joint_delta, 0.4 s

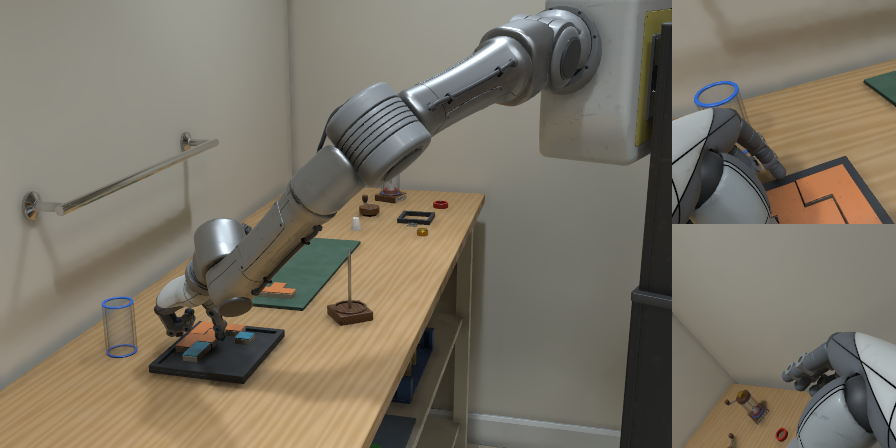R joints -30 33 77 135 -93 79 -115, 293 -482 403, 70 54 -47, 57 -82 -10, 104, tips 9 -10 133, 25 112 135, 7 113 135, -11 113 131. L joints 8 82 -52 81 -30 10 149, 518 561 35, 10 -42 -90, -94 -35 6, 40, tips 12 -12 134, 16 -89 136, 7 -47 74, -11 -44 68. Torso joints 820. Base. Camera -468 1495 600, 57 -77 -27, -81 -59 -1

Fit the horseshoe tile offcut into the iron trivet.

R500500499499499500500500 L559533433546495465553494t501495500i500504500m500500505r500500503 B500500500
